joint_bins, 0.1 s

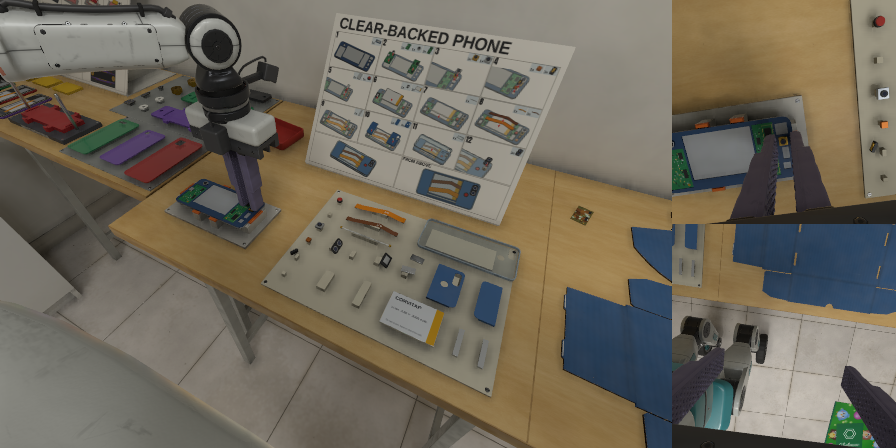R joints 170 57 -123 107 -41 115 -132, 279 -304 1199, 0 0 -100, 0 -100 0, 128. L joints 116 65 -119 100 100 -83 31, 452 375 902, 0 0 -100, -1 -100 0, 15. Torso joints 316. Base. Head 28 46. Camera 141 38 1286, 61 33 -72, 47 -88 0

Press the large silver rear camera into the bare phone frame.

128 128 128 128 128 128 128 255 132 122 128 128 132 127 133 49 128 128 128 128 128 128
